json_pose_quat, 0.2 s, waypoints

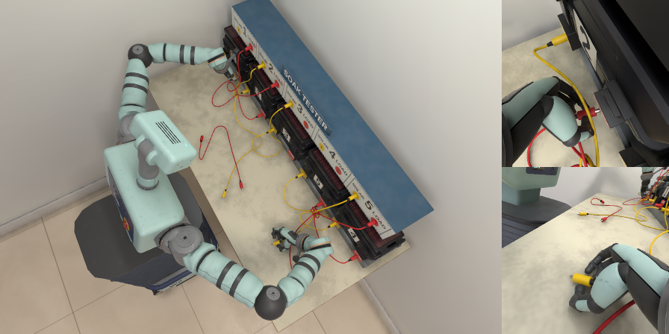R 413 -333 -1, -57 4 -82, 7 100 0, 13, tips 14 22 91, 14 57 91, 6 37 62. L 617 370 50, 45 -48 -75, 9 -81 57, 0, tips 9 -29 91, 16 -46 93, 6 -38 52. Base. Camera 207 -456 1265, 20 32 -93, 87 -49 2
{"right": {"position": [0.413, -0.333, -0.001], "rotation": [0.297, -0.032, -0.954, -0.010], "gripper": 0.013, "thumb": [0.014, 0.022, 0.091], "index": [0.014, 0.057, 0.091], "middle": [0.006, 0.037, 0.062]}, "left": {"position": [0.617, 0.370, 0.050], "rotation": [0.284, 0.930, 0.112, 0.206], "gripper": 0.000, "thumb": [0.009, -0.029, 0.091], "index": [0.016, -0.046, 0.093], "middle": [0.006, -0.038, 0.052]}, "base": [0.000, 0.000, 0.000]}

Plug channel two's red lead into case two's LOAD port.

{"right": {"position": [0.413, -0.334, -0.003], "rotation": [0.298, -0.031, -0.954, -0.012], "gripper": 0.014, "thumb": [0.012, 0.022, 0.091], "index": [0.014, 0.057, 0.092]}, "left": {"position": [0.621, 0.368, 0.052], "rotation": [0.284, 0.930, 0.108, 0.207], "gripper": 0.001, "thumb": [0.018, -0.055, 0.073], "index": [0.021, -0.023, 0.072], "middle": [0.006, -0.038, 0.053]}}
